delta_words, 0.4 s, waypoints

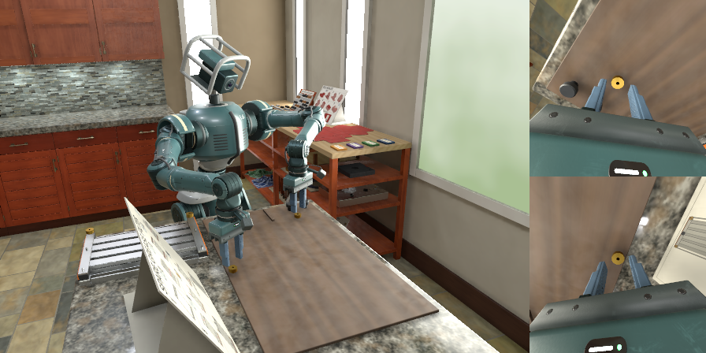R -107 556 935, 0 100 0, -65 1 -76, 40. L 98 559 1267, 0 100 0, -65 0 -76, 40. Base. Camera 1524, -1 33 94, 100 3 0

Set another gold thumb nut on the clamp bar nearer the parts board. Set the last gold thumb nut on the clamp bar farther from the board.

R down 28 away 1 tipaway 0 L left 1 down 25 away 1 tipaway 0 B500500500
